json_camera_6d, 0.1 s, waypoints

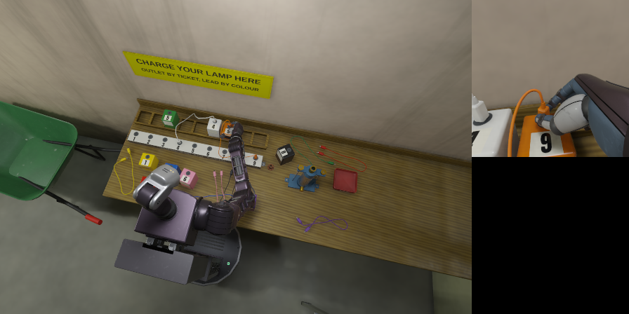R -29 -174 1453, -46 -28 84, 63 -77 9, 2, tips 19 30 104, 13 52 106, 6 38 53, -9 36 47, -18 35 43. Base. Camera 1387, -1 -37 -93
{"arm": {"position": [-0.029, -0.174, 1.453], "rotation": [-0.627, -0.568, -0.533, 0.628, -0.774, 0.086], "gripper": 0.002, "thumb": [0.019, 0.030, 0.104], "index": [0.013, 0.052, 0.106], "middle": [0.006, 0.038, 0.053], "ring": [-0.009, 0.036, 0.047], "little": [-0.018, 0.035, 0.043]}, "base": [0.000, 0.000, 0.000]}

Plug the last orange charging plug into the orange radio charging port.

{"arm": {"position": [-0.030, -0.173, 1.454], "rotation": [-0.625, -0.571, -0.532, 0.629, -0.772, 0.091], "gripper": 0.016, "thumb": [0.016, 0.019, 0.104], "index": [0.012, 0.061, 0.105], "middle": [0.006, 0.037, 0.056], "ring": [-0.009, 0.035, 0.050], "little": [-0.018, 0.034, 0.045]}, "base": [0.000, 0.000, 0.000]}
